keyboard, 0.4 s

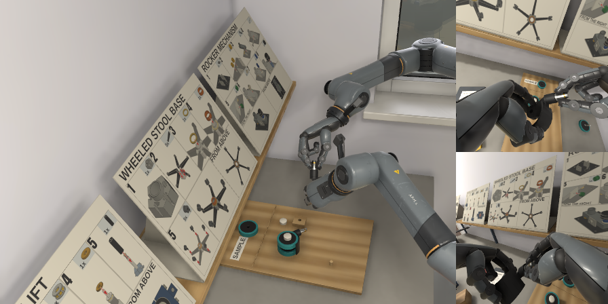R 152 834 1060, -11 69 -71, -99 -7 9, 1, tips 17 38 124, 25 60 125, 6 51 121, -13 42 59. L 172 870 995, 31 67 67, 89 -45 4, 41, tips 16 -16 123, 26 -75 125, 6 -72 124, -13 -42 57. Base. Camera 1956, -6 59 81, 100 10 0

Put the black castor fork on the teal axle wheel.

R> d2 r13 w13 z7 thumb 0 -5 0 index 0 6 0 middle 0 5 1 L> r1 x15 thumb 0 11 5 index 1 -5 2 middle 0 -5 2 ring 0 -2 -1
